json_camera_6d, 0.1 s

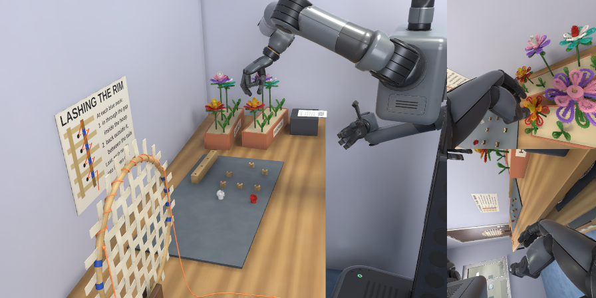R 466 -66 1434, -11 -3 -99, -80 59 7, 50, tips 17 13 124, 27 79 125, 6 80 125, -16 80 121. L 114 -217 1494, 5 91 40, 99 -9 8, 20, tips 17 -28 124, 25 -65 125, 6 -65 125, -13 -40 67. Base. Camera 1491, -5 -91 -41
{"right": {"position": [0.466, -0.066, 1.434], "rotation": [-0.589, -0.803, 0.089, -0.801, 0.595, 0.072], "gripper": 0.050, "thumb": [0.017, 0.013, 0.124], "index": [0.027, 0.079, 0.125], "middle": [0.006, 0.080, 0.125], "ring": [-0.016, 0.080, 0.121]}, "left": {"position": [0.114, -0.217, 1.494], "rotation": [-0.113, -0.396, 0.911, 0.992, -0.089, 0.084], "gripper": 0.020, "thumb": [0.017, -0.028, 0.124], "index": [0.025, -0.065, 0.125], "middle": [0.006, -0.065, 0.125], "ring": [-0.013, -0.040, 0.067]}, "base": [0.000, 0.000, 0.000]}

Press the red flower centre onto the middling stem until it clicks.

{"right": {"position": [0.466, -0.066, 1.434], "rotation": [-0.588, -0.804, 0.089, -0.801, 0.594, 0.072], "gripper": 0.050, "thumb": [0.017, 0.013, 0.124], "index": [0.027, 0.079, 0.125], "middle": [0.006, 0.081, 0.125], "ring": [-0.016, 0.080, 0.121]}, "left": {"position": [0.109, -0.229, 1.486], "rotation": [-0.156, -0.377, 0.913, 0.987, -0.082, 0.135], "gripper": 0.029, "thumb": [0.017, -0.023, 0.124], "index": [0.025, -0.070, 0.125], "middle": [0.006, -0.070, 0.125], "ring": [-0.013, -0.040, 0.066]}, "base": [0.000, 0.000, 0.000]}
